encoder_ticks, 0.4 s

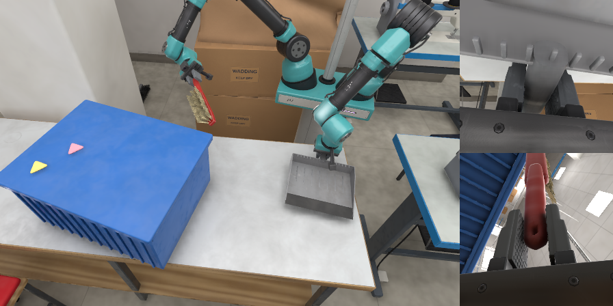R joints 55 24 104 83 81 -98, 457 -549 1014, 83 56 -1, -38 58 72, 22. L joints -24 51 111 -16 38 43, 516 22 816, -23 -6 -97, 6 -100 5, 22. Camera 1353 -130 1668, -64 -19 -75, -30 96 1
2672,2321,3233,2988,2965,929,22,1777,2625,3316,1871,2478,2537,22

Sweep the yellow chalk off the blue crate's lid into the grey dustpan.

2642,2196,3245,3050,2850,1421,0,1776,2619,3241,1865,2515,2340,0
